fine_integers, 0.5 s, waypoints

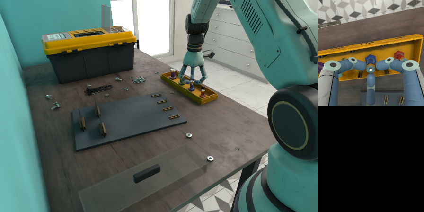R 295 -475 44, 0 -1 -100, -27 96 -1, 24, tips 0 -20 133, 17 10 133, -17 10 133. Base. Camera 91 358 453, 34 -78 -53, -92 -40 -1
29545,-47548,4408,4205,-31071,185,2362,0,-1957,13274,1737,979,13281,-1725,995,13281,0,0,0

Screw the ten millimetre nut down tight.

29528,-47514,4424,1634,-31304,180,112,0,-1395,13130,1017,565,13048,-961,521,13047,-72,7,0
